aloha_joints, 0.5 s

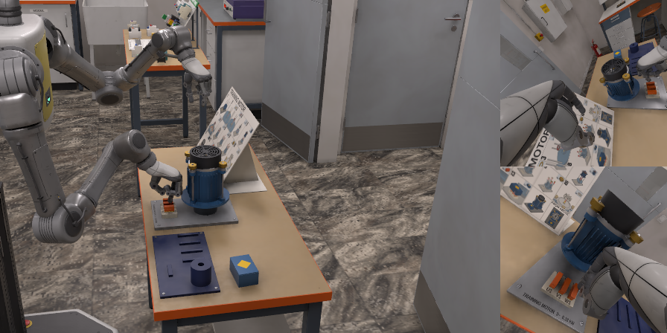R joints 9 12 -55 115 -18 -90 57, 458 -25 76, 0 0 -100, 100 0 0, 0, tips 23 50 89, 18 55 136, 7 47 81, -11 44 72. L joints 29 38 -6 121 64 -97 -6, 587 254 307, 0 -1 -100, -62 78 -1, 26, tips 14 -22 134, 16 -80 135, 7 -47 80, -11 -43 71. Torso joints 854. Base. Camera 335 -1644 963, 21 88 -43, 98 -22 4
[0.506, 0.665, -0.104, 2.111, 1.119, -1.687, -0.106, 0.25, 0.014, -0.022, 0.134, 0.016, -0.080, 0.135, 0.007, -0.047, 0.080, -0.011, -0.043, 0.071, 0.153, 0.203, -0.968, 2.000, -0.312, -1.568, 0.995, 0.00, 0.023, 0.050, 0.089, 0.018, 0.055, 0.136, 0.007, 0.047, 0.081, -0.011, 0.044, 0.072, 0.854, 0.000, 0.000, 0.000]

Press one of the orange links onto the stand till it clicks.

[0.507, 0.665, -0.105, 2.109, 1.119, -1.686, -0.107, 0.25, 0.014, -0.022, 0.134, 0.016, -0.080, 0.135, 0.006, -0.047, 0.079, -0.011, -0.043, 0.071, 0.137, 0.207, -0.976, 1.962, -0.325, -1.520, 1.013, 0.00, 0.023, 0.048, 0.086, 0.019, 0.052, 0.134, 0.007, 0.047, 0.080, -0.011, 0.044, 0.072, 0.854, 0.000, 0.000, 0.000]
